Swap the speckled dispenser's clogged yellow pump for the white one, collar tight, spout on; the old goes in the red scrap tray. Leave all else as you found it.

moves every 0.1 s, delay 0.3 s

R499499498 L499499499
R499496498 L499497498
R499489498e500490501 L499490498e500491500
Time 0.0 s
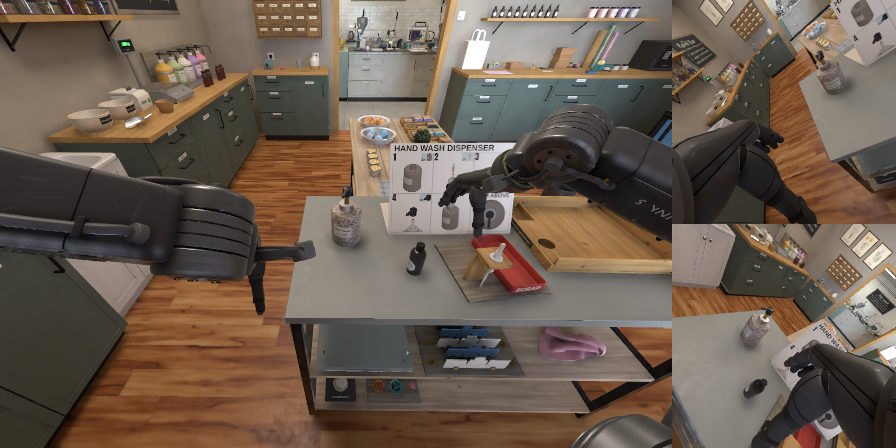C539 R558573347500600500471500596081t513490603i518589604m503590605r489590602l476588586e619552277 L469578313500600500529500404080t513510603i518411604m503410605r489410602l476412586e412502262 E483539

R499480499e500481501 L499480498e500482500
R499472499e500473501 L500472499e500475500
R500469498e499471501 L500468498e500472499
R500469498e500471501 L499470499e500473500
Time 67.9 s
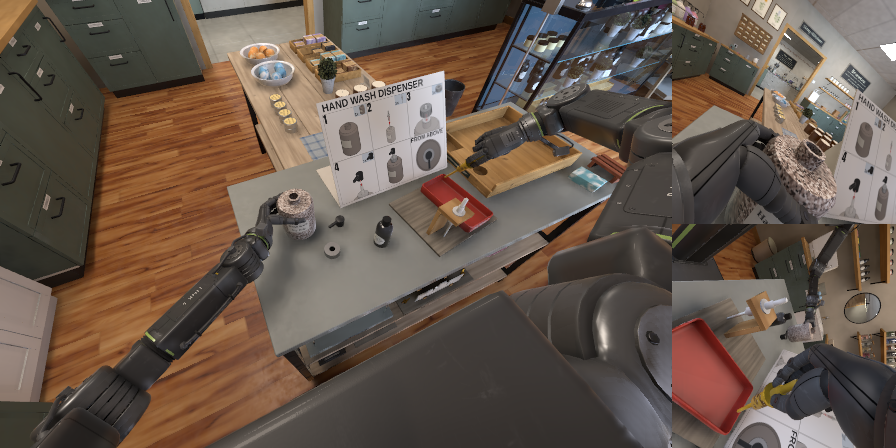C554 R590612383477587544411500454007t513530604i520549605m506550604r492536547l482535543e602549309 L470630358577526558560500420080t513514601i518412604m503413606r489415603l477417588e416610248 E475554

R499508498
R499516498
R500526497500501500500
R502532493
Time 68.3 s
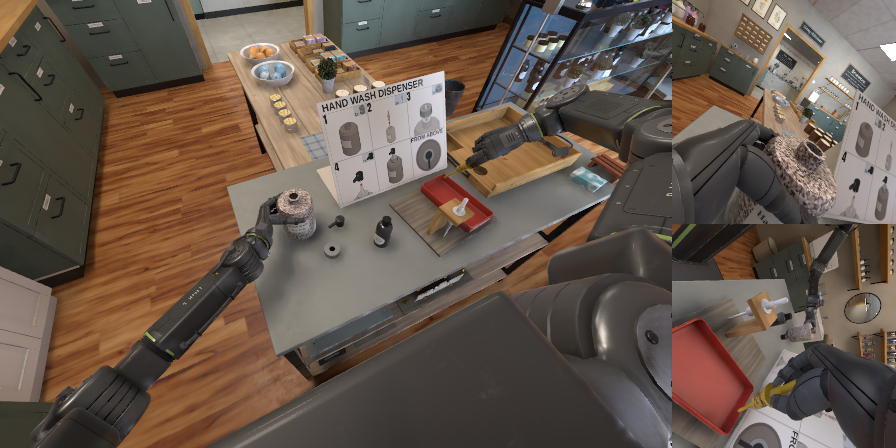C554 R590613383477587544411500454007t513530604i520549605m506550604r492536547l482535543e602550309 L470630358577526558560500420080t513514601i518412604m503413606r489415603l477417588e416610248 E475554

R505532487
R508529482
R510527477t502512496i498493498m499495498
R511527476t501510497i498494498
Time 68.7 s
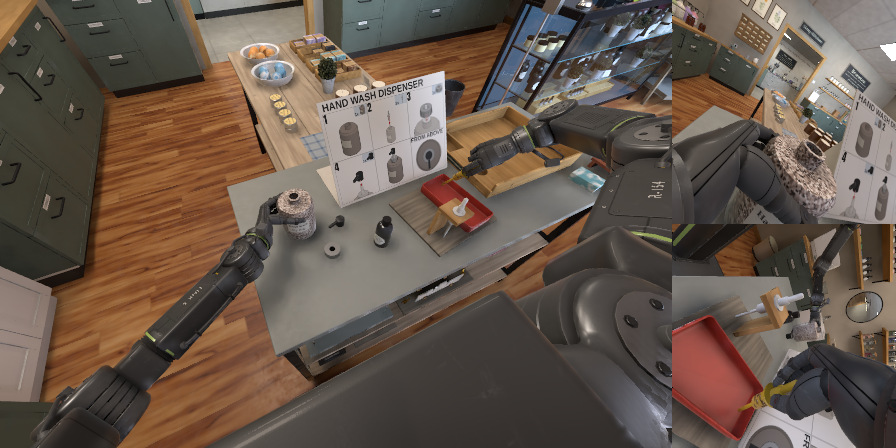C554 R591623381477587544411500454007t513530604i520549605m506550604r492536547l482535543e601554310 L470630358577526558560500420080t513514601i518412604m503413606r489415603l477417588e416610248 E475554

R511529477m500495498
R510530479 Lm501502500
R508531482
R507529485
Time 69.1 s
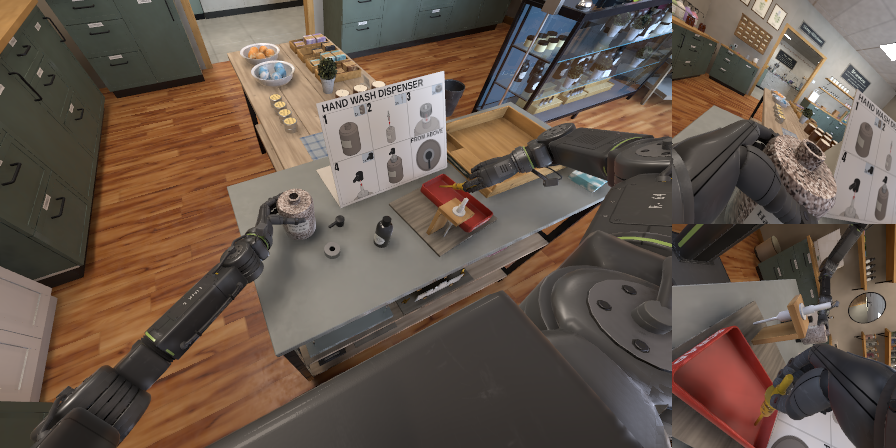C554 R594631375477587545411500455007t513530604i519549605m505550604r492536547l482535543e604558307 L470630358577526558560500420080t513514601i518411604m503413606r489415603l477417588e416610248 E475554

R505526489
R503522492t502512496
R502516494
R501510496t501507498i500496499m500498500
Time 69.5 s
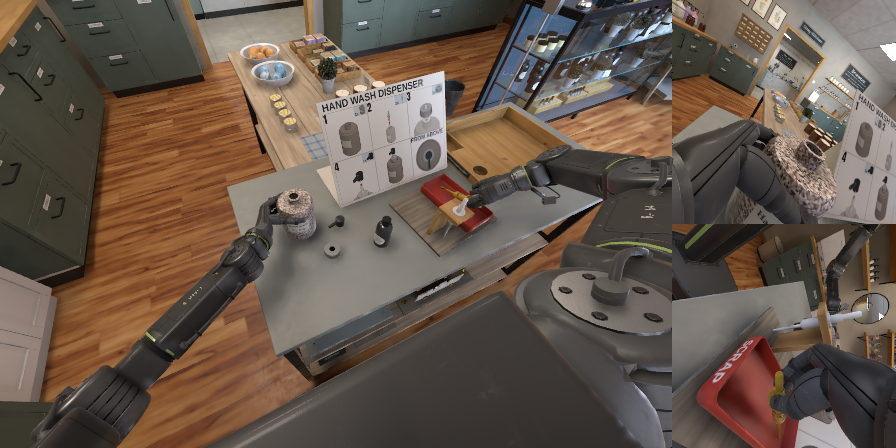C554 R597641370477587545411500454008t512529605i519549605m505549604r492536547l482535543e604563305 L470630359577526558560500420080t513514601i518411604m504413606r489415603l477417588e416610248 E475554

R500506497t500501500i500499500m500499500
Rt500499500i500501500m500501500
Rt500499500i499502500m500502500
Rt500499500i500502500m500503500
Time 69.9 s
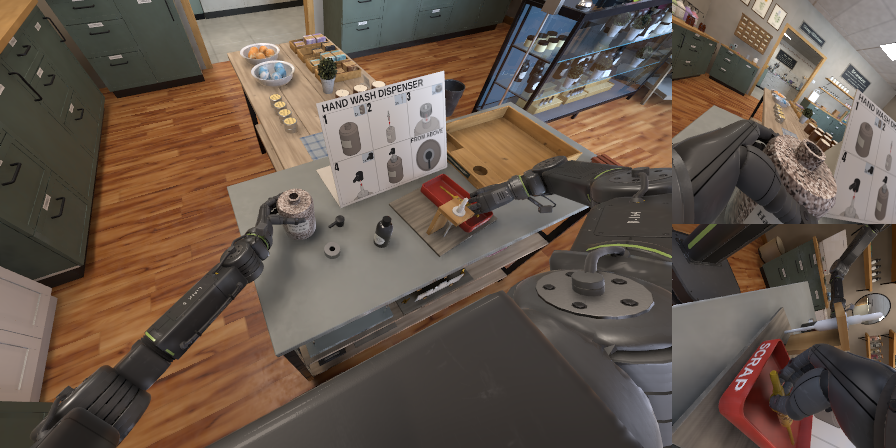C554 R597646369477587545411500454009t512528605i520550606m506550604r492536547l482535543e603567305 L470630358577526558560500420080t513514601i518412604m504413606r489415603l477417588e416610248 E475554

Rt500498500i500503500m500503500
Rt500494500i500505500m500506501r500499502l500500501
Rt500495500i500504500m500504501r500498505l500498504
Rm500503501r500500504l500499503
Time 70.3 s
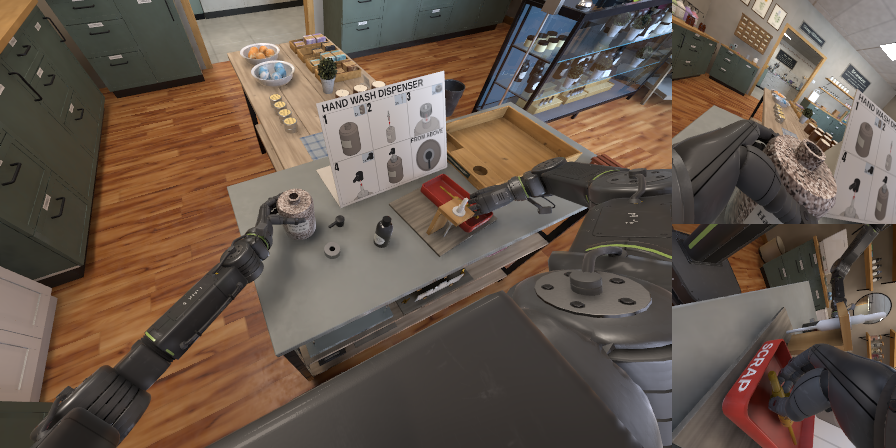C554 R597646369477587544411500455014t512526605i519553606m506552604r492536547l482535543e602567305 L470630358577526558560500420080t513514601i518412604m504413606r489415603l477417588e416610248 E475554

Ri501501500r500499503l501498504
Rr500500502l500500502
Rl500500502
Ri500501500m500501501r500500502l500500501
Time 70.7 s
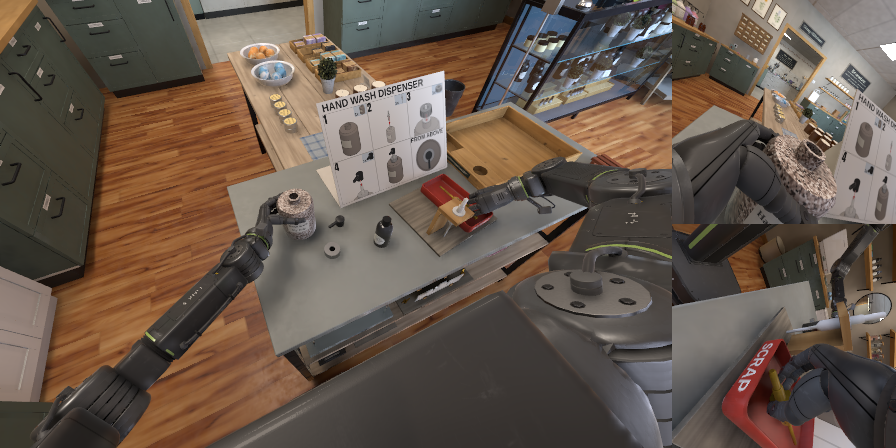C554 R597646369477587544411500455022t512522605i519556606m506556605r492535551l482534546e602567305 L470630358577526558560500420080t513514601i518412604m504413606r489415603l477417588e416610248 E475554

R499492499499502500500t500499500l500500501
R499483499497504499500i500501500m500501500r500500502l500500501e509492492
R499468499493507499500r500500502l501499502e513481487
R499453499490510498500e517474484
R499440500488513498500m500501500
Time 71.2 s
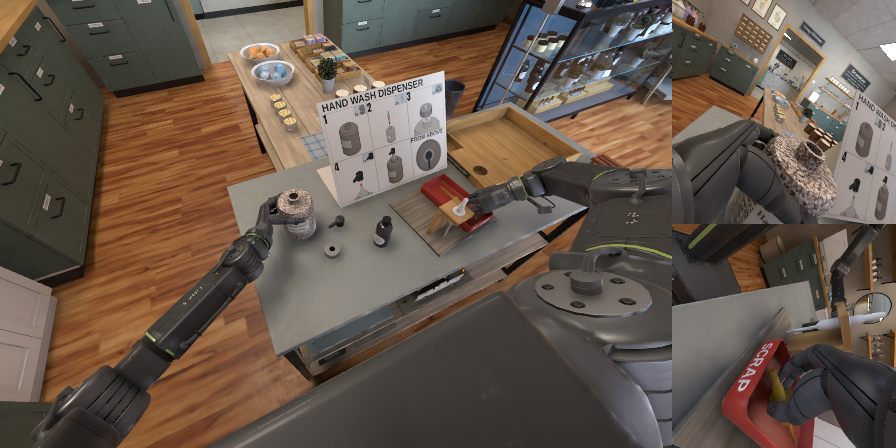C554 R597645369478587544410500455024t512521605i520557606m506557606r492534554l482533548e604566304 L470630358577526558560500420080t513514601i518412604m504413606r489415603l477417588e416610248 E475554

R498432500487514498500
R497429499487514498500
R495430497487514498500
R487439489486514498500 Li499511503m499502500r501503501
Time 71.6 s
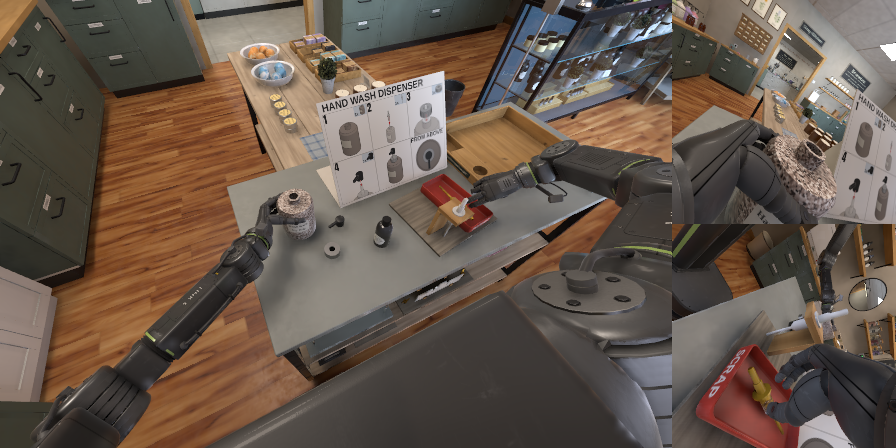C554 R597631369485592536406498466025t512521605i520558606m506558605r492534555l482532550e609556299 L470630358577526558560500420080t513514601i518412604m504413606r489415603l477417588e416610248 E475554

R476451480486515498500
R466467471486515498500
R459480465486515498500 Lr500502500
R457492463486514498500
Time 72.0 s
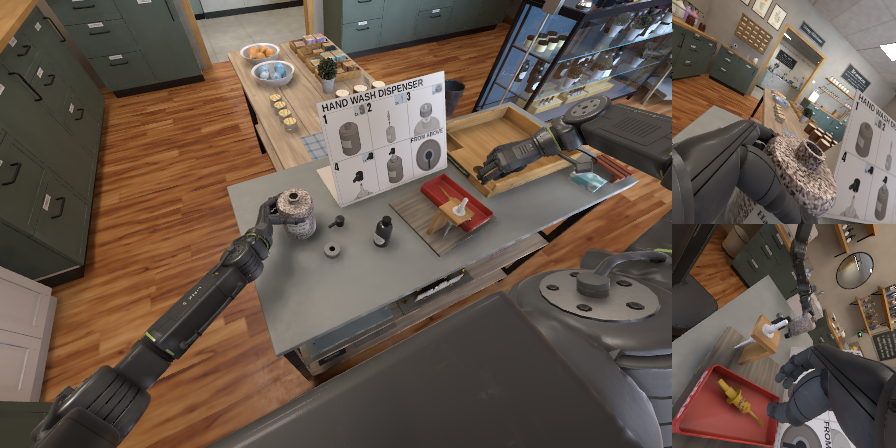C554 R594608367493597522401497484025t512521605i520558606m506558605r492534555l482532550e613548292 L470630358577526558560500420080t513514601i518411604m503413605r490415603l477417588e416610248 E475554

R458500464487514498500
R465504470489511499500
R473504477491509500500
R483503485
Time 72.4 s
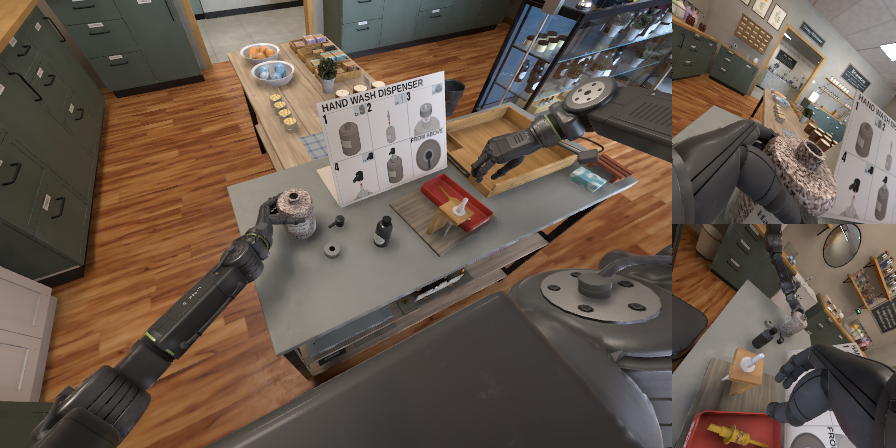C554 R583603357499599510400499499025t512521605i520558606m506558605r492534555l482532550e616540284 L470630359577526558560500420080t513514601i518411604m503413605r490415603l477417588e416610249 E475554

hold
hold
hold
hold
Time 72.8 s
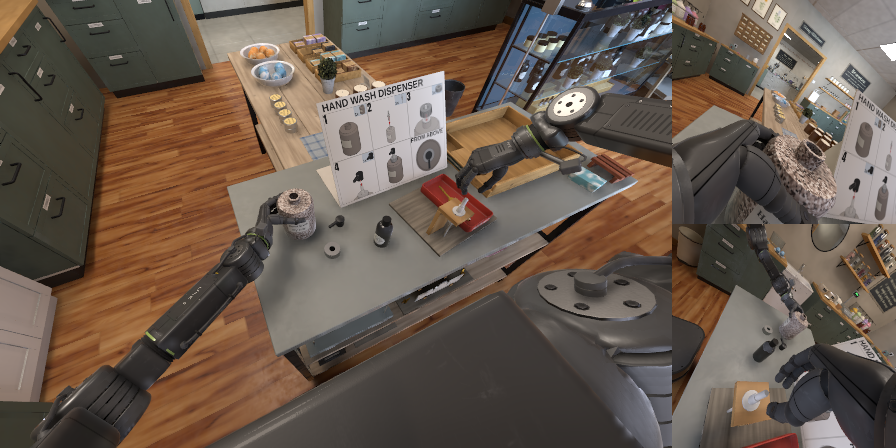C554 R575605350500600501400500508025t512521605i520558606m506558605r492534555l482532550e617538282 L470630359577526558560500420080t513514601i518411604m503413605r490415603l477417588e416610249 E475554

R500504499t501501500i500499500m500499500
R500509499
R500518499
R500526499
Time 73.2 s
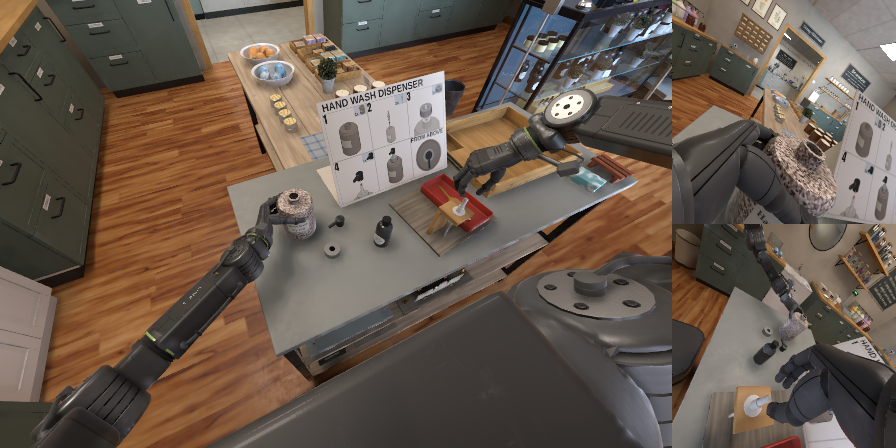C554 R574605350500600500400500509025t512521605i520558606m506558605r492534555l482532550e617538282 L470630359577526558560500420080t513514601i518411604m503413605r490415603l477417588e416610249 E475554

R499529499500500499500
R499529498t500504500i500496500m500497500
R500522498t500506500i500494500m500495500
R500516498500500500500t500506500i500494500m500495500
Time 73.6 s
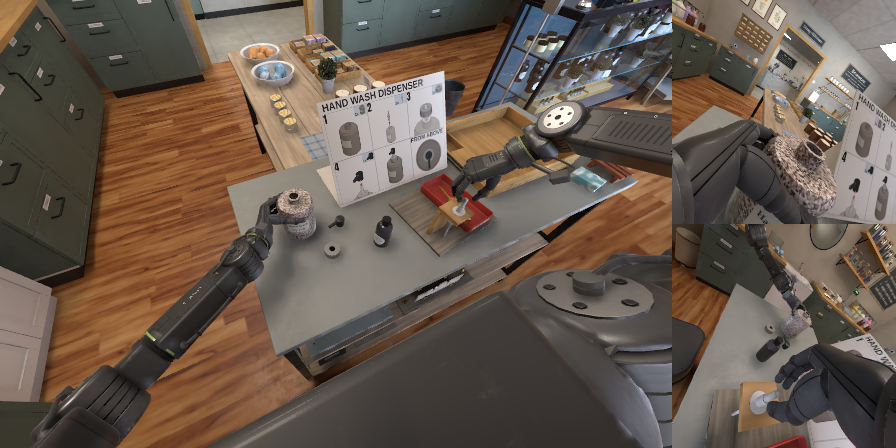C554 R575612350500600500400500509023t513521605i520557606m506557605r492534555l482532550e616540285 L470630359577526558560500420080t513514601i518411604m503413605r490415603l477417588e416610249 E475554

Rt500506500i500494500m500495500
Rt500502499i500498499m500499499
Rt500508498i499495499m499496499r500500499l500500499
Rt501513495i499493497m499494497r500500497l500500498
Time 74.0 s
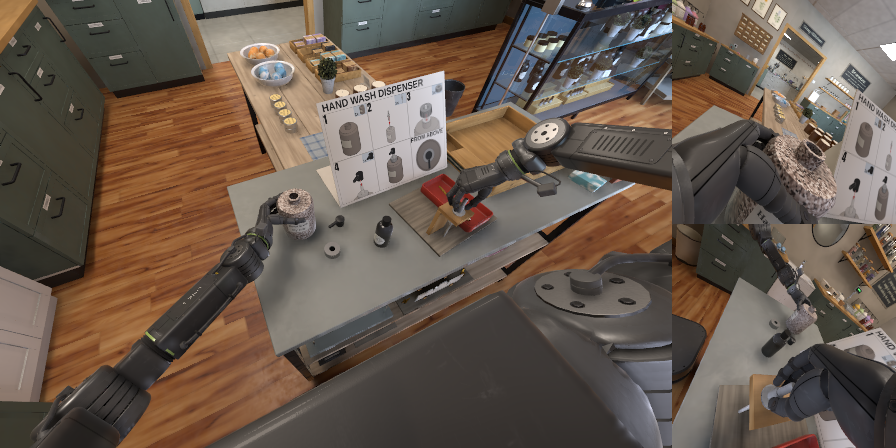C554 R575619350500600500400500509011t513528605i520551606m506552605r492534555l482532550e616542286 L470630359577526558560500420080t513514601i518411604m503413605r490415603l477417588e416610249 E475554

hold
Rt501512496i499494498l501500498
Rm500495498r500500498l501500498
Rr500500498
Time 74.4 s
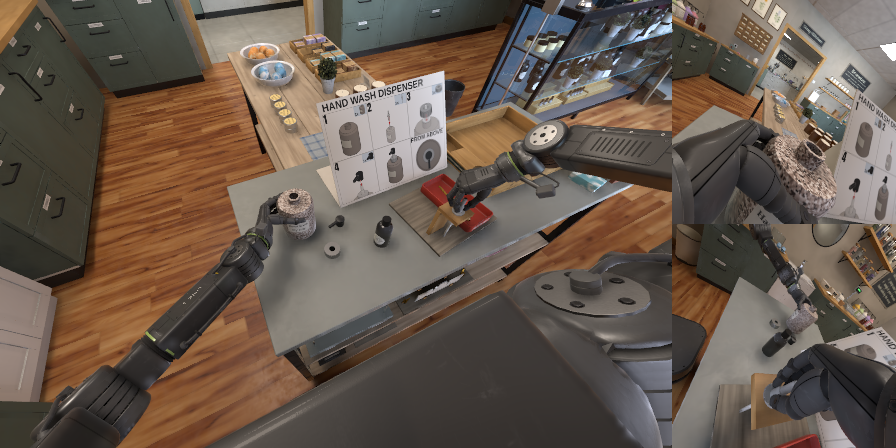C554 R575619350500600500400500509006t513530604i520548605m505550605r492534553l482532549e616542286 L470630359577526558560500420080t513514601i518411604m503413605r490415603l477417588e416610249 E475554

R499495499r500500498l500500498
R499487499
R499474499r499500498l500500498
R500458499
R500446499
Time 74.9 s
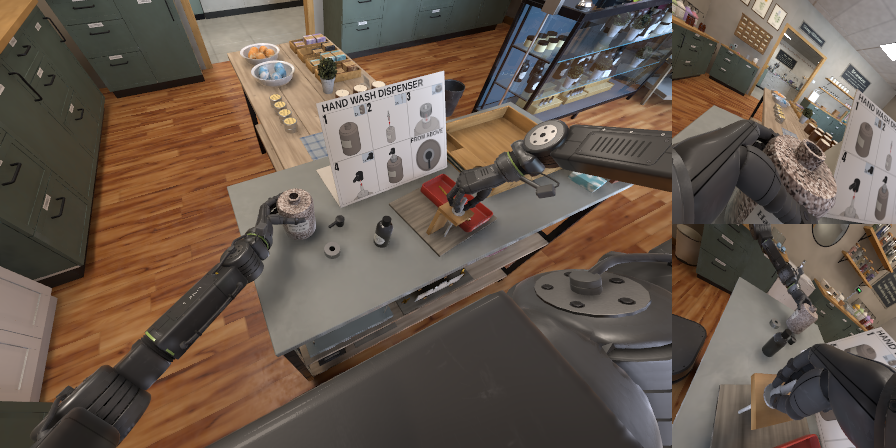C554 R574618350500600500400500509006t513530604i520548605m505550605r492534551l483533546e616542286 L470630359577526558560500420080t513514601i518411604m503413605r490415603l477417588e416610249 E475554

R500439498m500494498r500501498l500501499e503490487
R498438498t501513495i498493497m500493497e503494488 Li499510503m501502500
R496439499t501515495i498492497m500492497l500501499e502496492
R485448500500499500500t501516494m500492496r500501499l500501499
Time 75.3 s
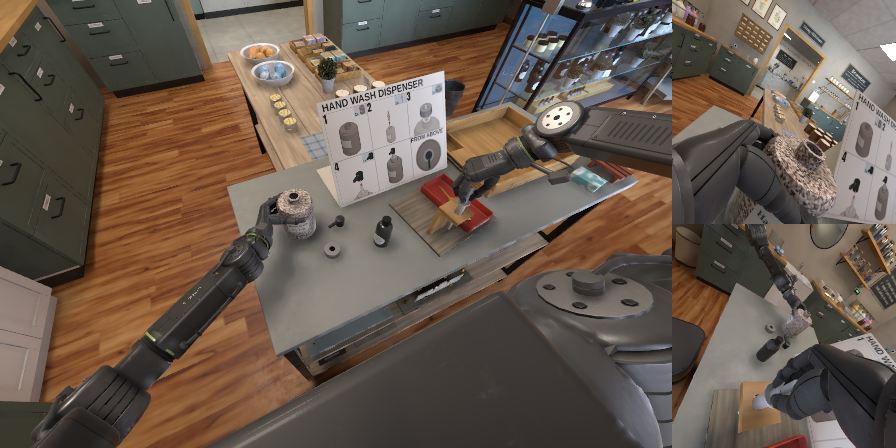C554 R574605350500600500400500509006t513531604i520548605m505550605r491534549l482533545e617538282 L470630359577526558560500420080t513514601i518411604m503413605r490415603l477417588e416610249 E475554

R469461502500497500500
R452476503499496500500r500501499
R438488505499495500500t501512496i499494498m500494498r500501499l500501499
R431494505500494500500t501510496
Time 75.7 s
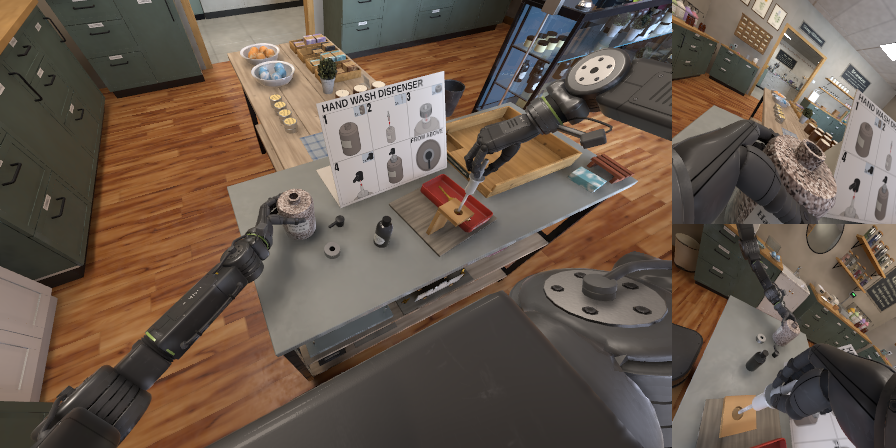C554 R572587350500600500400500508006t513531604i520548605m505550605r492535548l482534543e617538281 L470630359577526558560500420080t513514601i518411604m504413605r490415603l477417588e416610249 E475554

R427497505500493501500t501509497i499495498m500495498
R426497505501493501500t501511496m499494497
R425498505501493501500t501512496i498494498m499493497
R425498506501494501500t502515494i498493497m499492496e460532552
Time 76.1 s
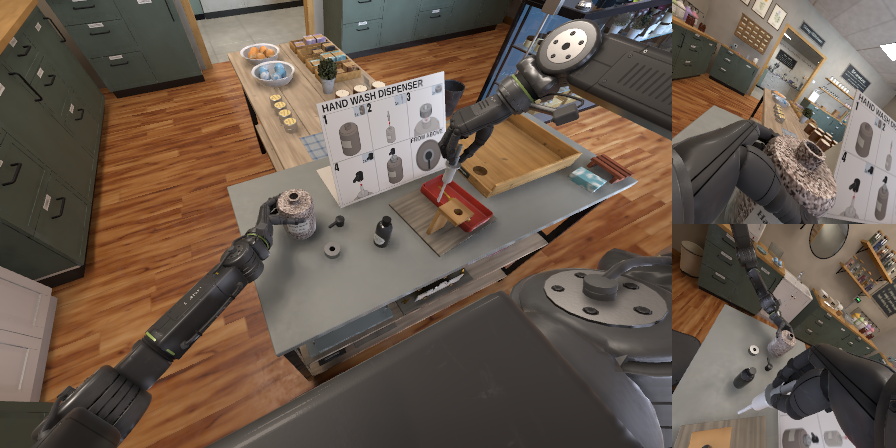C554 R553583352501600499400501502006t513530604i520548605m506550605r492536547l482535543e613546293 L470630359577526558560500420080t513514601i518411604m504413605r490415603l477417588e416610249 E475554

R425498506500494501500t502516494i498492497e455523550
R426497505500494501500e454510546
R426497505501493501500e450500544
R426497505501493500500e448490541
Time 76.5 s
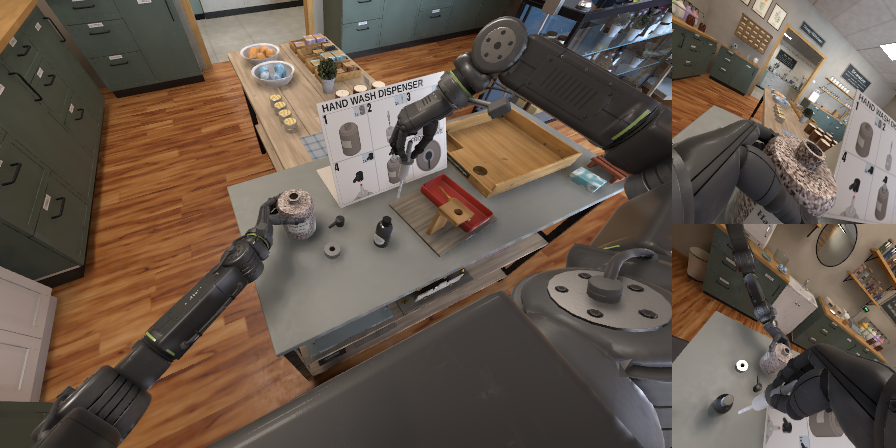C554 R529582354501600499400500495006t513531604i519548605m505550605r492536547l482535542e601557310 L470630359577526558560500420080t513514601i518411604m504413605r490415603l477417588e416610248 E475554

R426498505501493500500e445484538
R428498505501494500500e444484533
R432500505501494500500e444486528
R438502505501494501500
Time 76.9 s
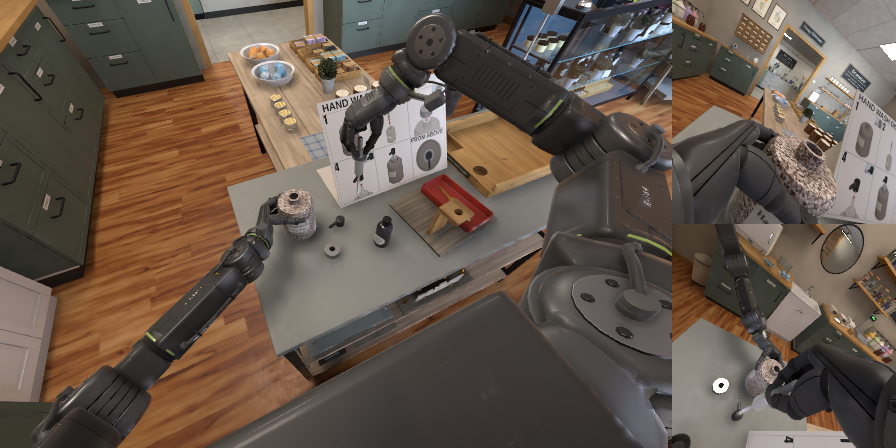C554 R502582356501600499401500486006t513531604i519548605m504550604r492536547l482535542e585555323 L470630358577526558560500420080t513514601i518411604m504413605r490415603l477417588e417610248 E475554

R445505504501494501500
R455506503501494501500
R466506502501495501500
R478505501
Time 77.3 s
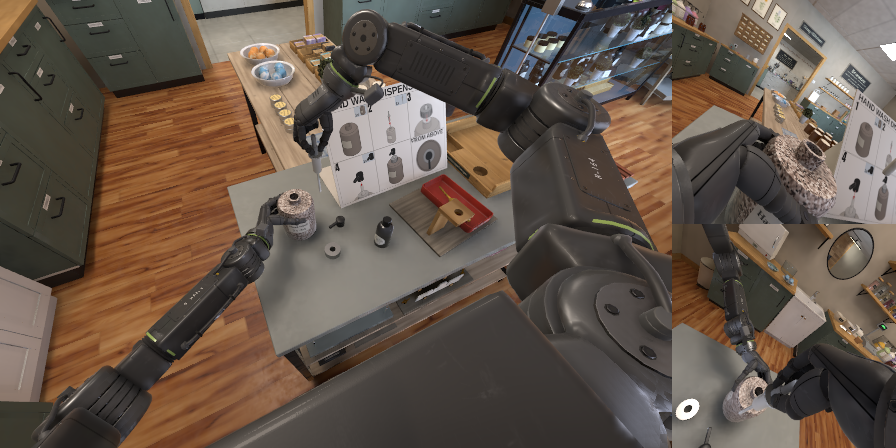C554 R484582358501600499402501480006t513531604i519548605m504550604r492536547l482535542e568552331 L470630358577526558560500420080t513514601i518411604m504413605r490415603l477417588e417610248 E475554

hold
Rt501513496i499493498
Rt500510497i499495498m501494497
hold
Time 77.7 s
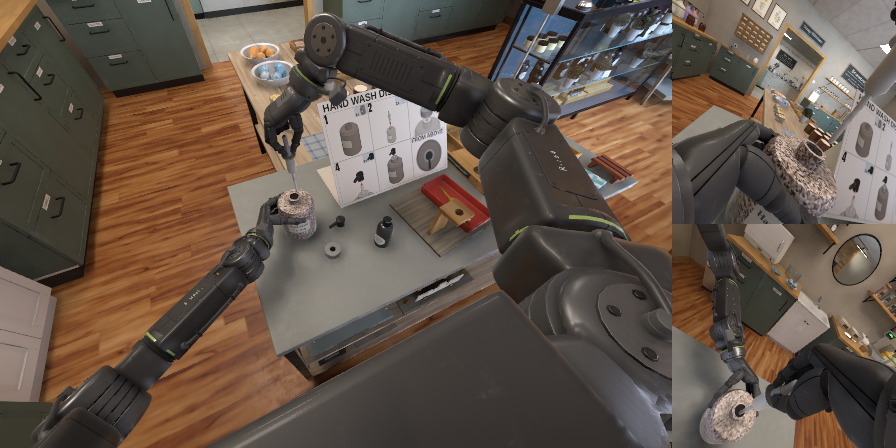C554 R473584359500600499403500475006t513531604i519548605m504550604r492536547l482535542e559553333 L470630358577526558560500420080t513514601i518411604m504413605r490415603l477417588e417610248 E475554

hold
Rt501510497i499496499m500495498
hold
R501499499
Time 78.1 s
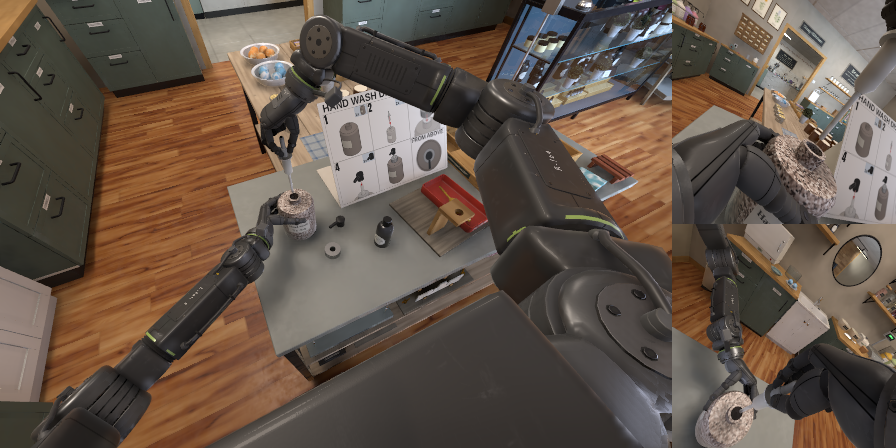C554 R472584359500600500403500475007t512530604i520548605m506550605r492536547l482535542e559553333 L470630358577526558560500420080t513514601i518411604m504413605r490415603l477417588e417610248 E475554

hold
Rt501509497
Rt501508497
Ri500496499
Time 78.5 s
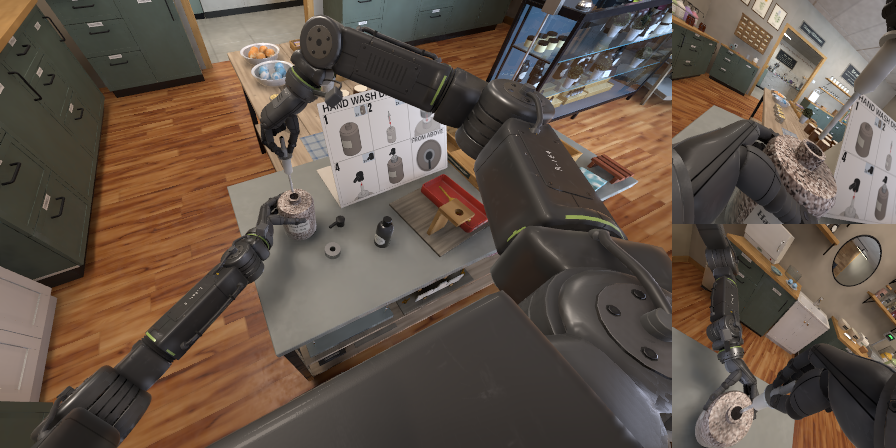C554 R473584359500600500403500475007t512530604i520548605m506550605r492536547l482535542e559553333 L470630358577526558560500420080t513514601i518411604m504413605r490415603l477417588e417610248 E475554

Ri500497499m499495498
Rt501509497i499496498
R500501498t501510497m499494497
R500503497i499495498
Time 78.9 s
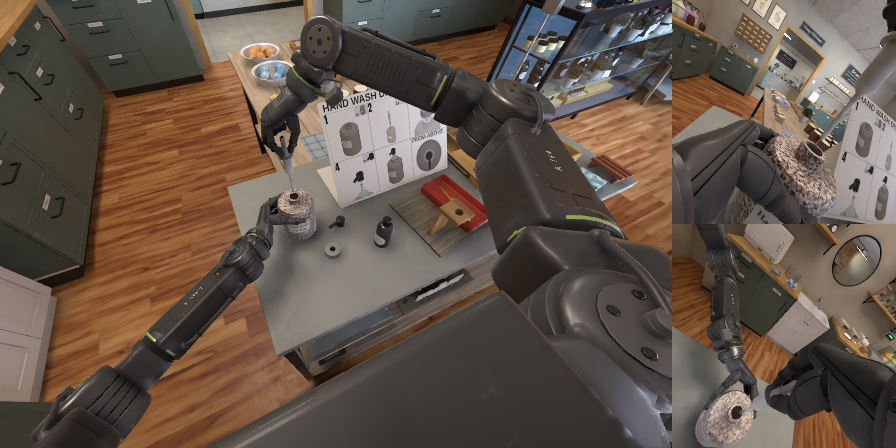C554 R473584359500600500403500475007t513530604i520548605m506550605r492536547l482535542e559553333 L470630358577526558560500420080t513514601i518411604m504413605r490415603l477417588e417610248 E475554

R501509497t501511497 Lt499490502i499509502m500502500r500503501
R501517497
R501526497
R500535497
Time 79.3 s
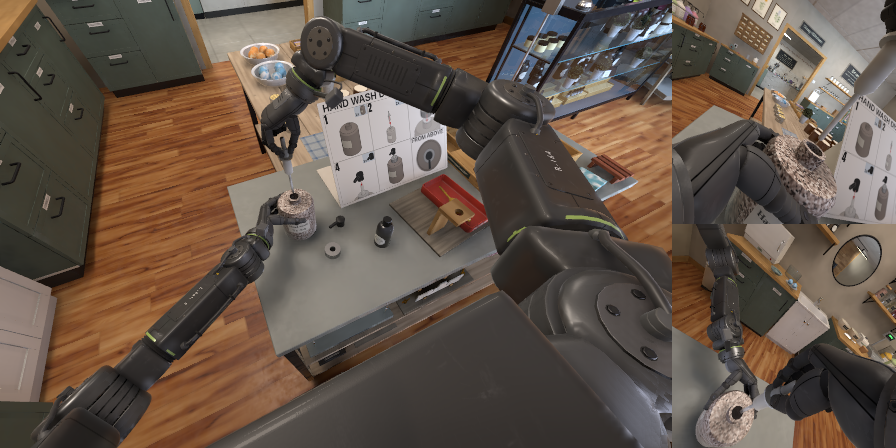C554 R473586359500600500403500475006t513530604i520548605m505550604r492536547l482535542e559554333 L470630358577526558560500420080t513514601i518411604m504413605r490415603l477417588e417610248 E475554

R500540497 Lr500501500
R500540498
R501538499e499515498
R501535499t501509497i499496499e499513498
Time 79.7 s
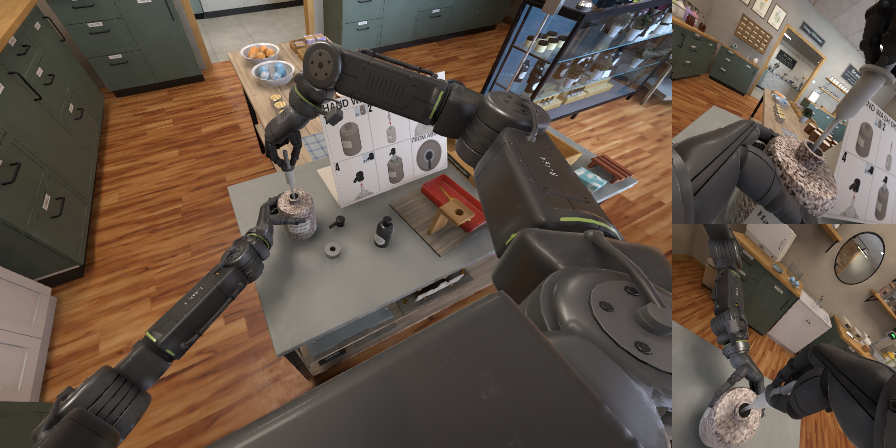C554 R473596358500600500403500475006t513530604i520548605m505550604r492536547l482535542e560559333 L470630358577526558560500420080t513514601i518411604m504413605r490415603l477417588e417610248 E475554

R501533499
R500531498
R500526498
R500519499t500508497m500495498
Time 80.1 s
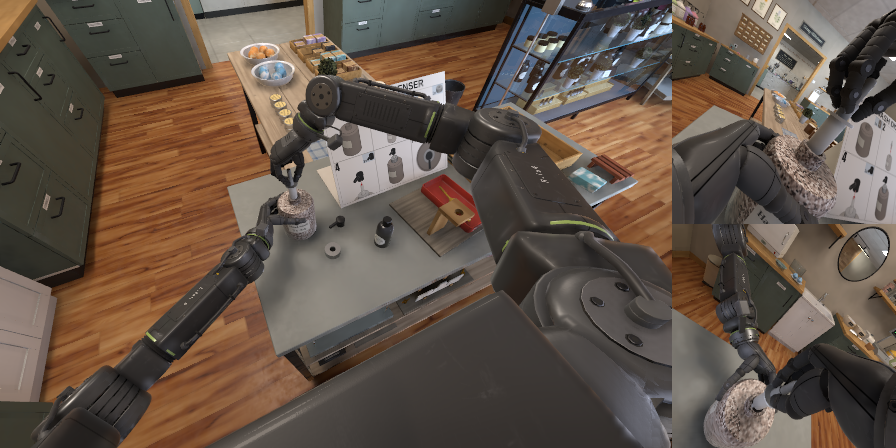C554 R473608359500600500403500475006t513530604i520548605m505550604r492536547l482535542e560563332 L470630358577526558560500420080t513514601i518411604m504413605r490415603l477417588e417610248 E475554

R500512499t500504499i499498499m500497499
Rt500501500i500501500m500499500
R500502498t500499500m500501500
Rt500499500i500502500m500502500
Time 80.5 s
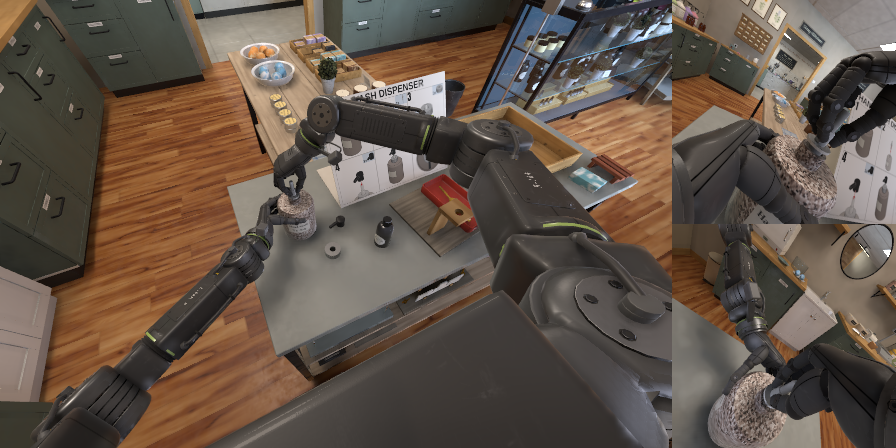C554 R473615358500600500403500475007t513530604i520548605m505550604r492536547l482535542e560567331 L470630358577526558560500420080t513514601i518411604m504413605r490415603l477417588e417610248 E475554

Rt500498500i500502500m500503500
R501500499t500497500i500503500m500503500
Rt500494500i500507500m500506500r500499503l500499503
Rm500504500l500499502
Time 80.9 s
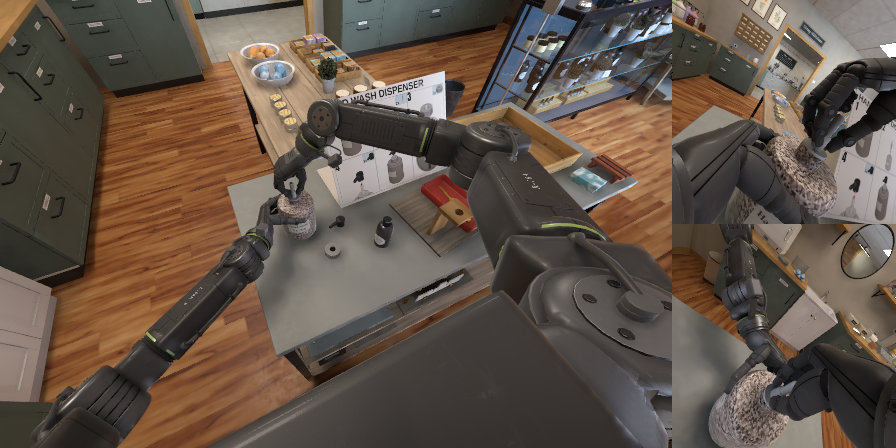C554 R473616358500600500403500475012t512527605i520550605m505553605r492536547l482535542e560567331 L470630358577526558560500420080t513514601i518411604m504413605r490415603l477417588e417610248 E475554

Rr500498506l501498505
Rr500500504l500499502
R500498499t500498500i500502500m500502501r500500502
R500491498t500492500i500507500m500507501r500500502l500500501
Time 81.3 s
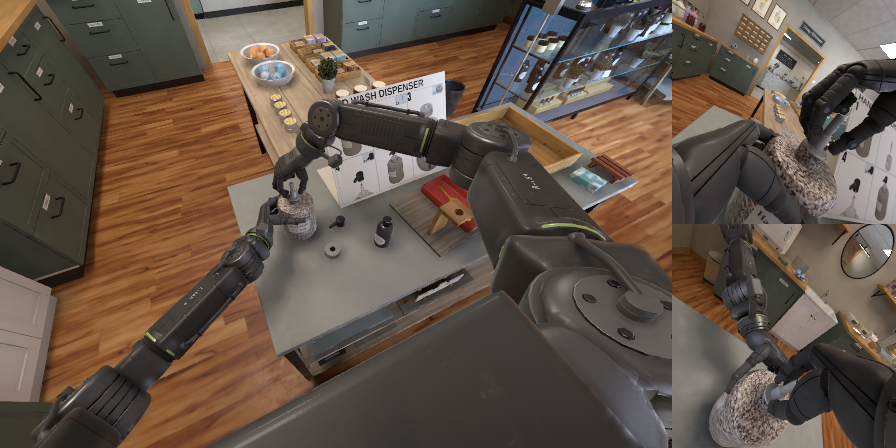C554 R473616358500600500403500475022t512522605i520556605m505557605r492535550l482534545e560567331 L470630358577526558560500420080t513514601i518411604m504413605r490415603l477417588e417610248 E475554

R500482498500501500500t500487500i500513500m500513500
R501468497500502500500t500487500i500513500m500513500
R504459495500503500500r500500502l500500501
R515462486500504500500l500500501e521482498
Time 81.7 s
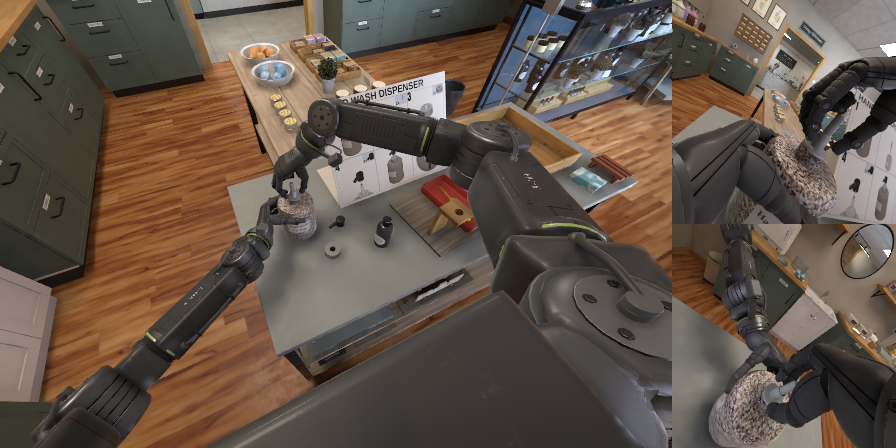C554 R473614358500600500403500475035t512516605i520563605m505563606r492534553l482533547e560566331 L470630358577526558560500420080t513514601i518411604m504413605r490415603l477417588e417610248 E475554

R527473476500505500500l500500501e534485493
R538491467500505500500l501500502e547490486
R544508462500504500500
R542527464499504500500
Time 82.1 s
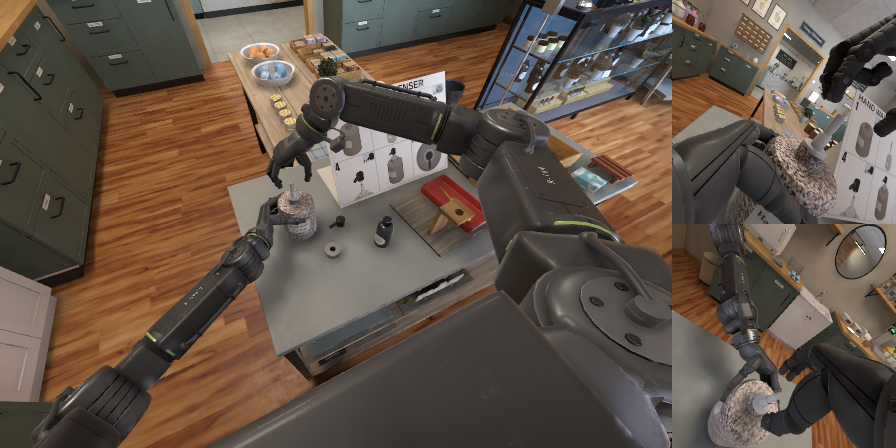C554 R477602355500600500402500479052t512507605i520572605m505572605r492534555l482533548e566561331 L470630358577526558560500420080t513514601i518411604m504413605r490415603l477417588e417610248 E475554

R537543467499504500500
R529556474499504499500
R522564479499504499500
R515568485500504499500
